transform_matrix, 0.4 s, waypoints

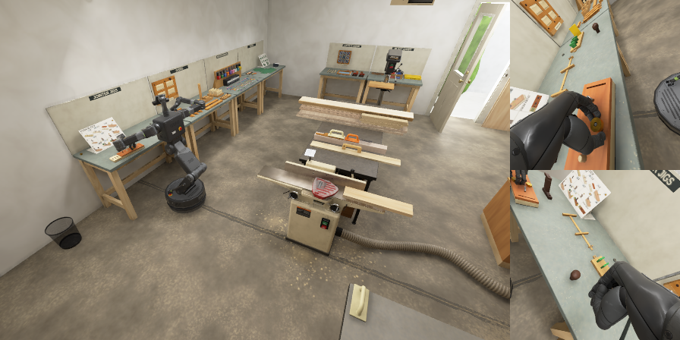R 336 -431 1067, 0 0 -100, 88 47 0, 0, tips 21 44 80, 17 48 125, 6 44 75, -10 40 67, -22 38 60. L 396 247 904, 0 1 -100, -40 92 1, 27, tips 16 -25 124, 24 -68 125, 6 -68 125, -10 -40 60, -21 -40 54. Base. Camera -1913 1684 2289, 36 -72 -59, -90 -44 -1
right matrix: -0.475 0.880 -0.002 0.336 0.880 0.475 0.004 -0.431 0.004 0.000 -1.000 1.067; gripper: 0.000; thumb: 0.021 0.044 0.080; index: 0.017 0.048 0.125; middle: 0.006 0.044 0.075; ring: -0.010 0.040 0.067; little: -0.022 0.038 0.060
left matrix: -0.918 -0.396 0.001 0.396 -0.396 0.918 0.006 0.247 -0.004 0.005 -1.000 0.904; gripper: 0.027; thumb: 0.016 -0.025 0.124; index: 0.024 -0.068 0.125; middle: 0.006 -0.068 0.125; ring: -0.010 -0.040 0.060; little: -0.021 -0.040 0.054
base: 0.000 0.000 0.000

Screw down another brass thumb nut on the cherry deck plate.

right matrix: -0.475 0.880 -0.002 0.336 0.880 0.475 0.004 -0.430 0.004 0.000 -1.000 1.067; index: 0.018 0.049 0.125
left matrix: -0.538 -0.843 0.003 0.394 -0.843 0.538 0.003 0.246 -0.004 -0.001 -1.000 0.904; gripper: 0.029; thumb: 0.015 -0.024 0.125; index: 0.024 -0.069 0.125; ring: -0.010 -0.040 0.063; little: -0.022 -0.040 0.057
